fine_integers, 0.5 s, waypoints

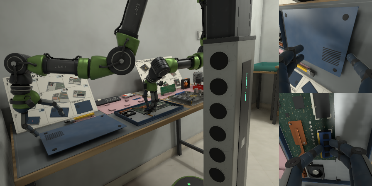R 272 64 40, 13 0 -99, -98 18 -13, 13, tips 0 -14 145, 12 16 147, -12 16 147. L 366 556 98, -9 -47 -88, 15 87 -48, 96, tips 0 57 145, 12 -56 146, -12 -55 146. Base. Camera -351 770 343, 68 -69 -24, -73 -68 -9
27170,6351,3977,-19471,23313,-1202,1311,0,-1398,14518,1151,1619,14670,-1151,1627,14674,36623,55599,9787,-2590,-29883,7567,9580,0,5733,14526,1152,-5568,14637,-1151,-5546,14637,0,0,0

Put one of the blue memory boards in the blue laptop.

27245,6213,3092,-19525,23424,-849,2,0,-446,14110,1152,784,14401,-1151,719,14361,36645,55571,9800,-2592,-29884,7569,9605,0,5774,14531,1151,-5605,14632,-1152,-5615,14634,11,4,-1
